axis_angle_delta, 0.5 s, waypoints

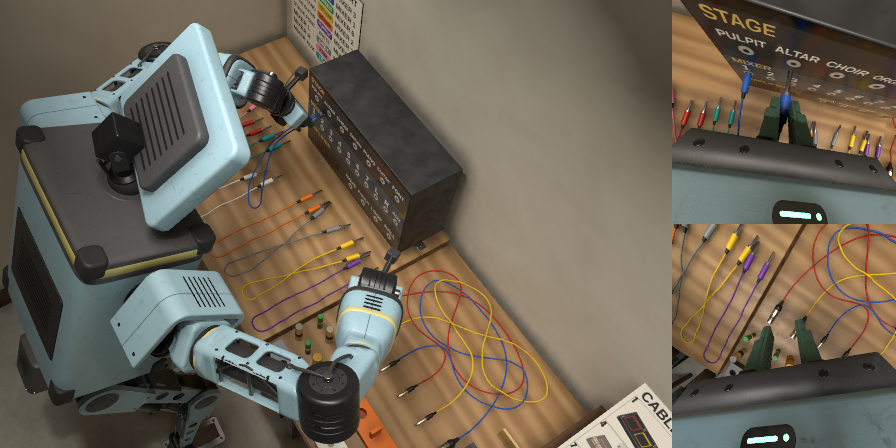R 474 -306 175, 26 27 -93, 70 -71 -1, 30. L 593 178 221, 58 2 -82, 2 -100 -1, 13. Base. Camera -11 -792 1519, 32 43 -84, 84 -53 5

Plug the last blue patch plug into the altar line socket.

right position: 0.0 0.0 0.0
left position: 2.4 -0.1 -0.1; rotation: -0.17 0.19 -0.97 0.9; gripper: 0.0
base: 0.0 0.0 0.0
